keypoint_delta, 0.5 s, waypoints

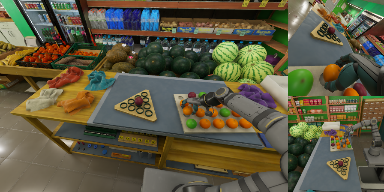R 256 507 415, -3 100 4, -69 -5 72, 49, tips 12 7 104, 18 69 105, 3 69 105. Base. Camera 576, 0 69 73, 100 0 0

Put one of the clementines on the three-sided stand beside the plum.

R403448548484499507516500495t500510499i500493499m500497499 B500500500
